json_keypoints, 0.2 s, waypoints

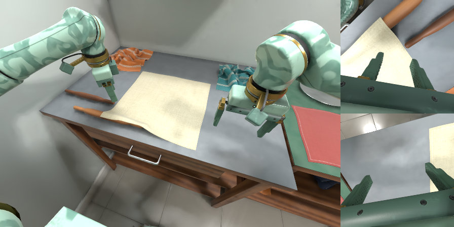R 489 -91 874, 0 0 -100, 0 100 0, 110. L 517 344 858, 1 0 -100, 75 66 0, 56. Base. Head 18 50. Camera 224 24 1189, 61 20 -77, 31 -95 0
{"right": {"points": [489.1, -91.4, 993.7, 488.7, -156.3, 873.6, 488.9, -26.3, 873.8]}, "left": {"points": [516.3, 344.0, 978.2, 545.4, 368.6, 858.3, 488.6, 318.9, 858.0]}, "base": [0.0, 0.0, 0.000], "head": [0.316, 0.872]}

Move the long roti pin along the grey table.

{"right": {"points": [488.9, -91.8, 993.8, 488.6, -156.6, 873.7, 488.8, -26.6, 873.9]}, "left": {"points": [493.8, 364.6, 973.4, 527.9, 380.7, 853.4, 459.6, 348.4, 853.5]}, "base": [0.1, -0.3, 0.001]}
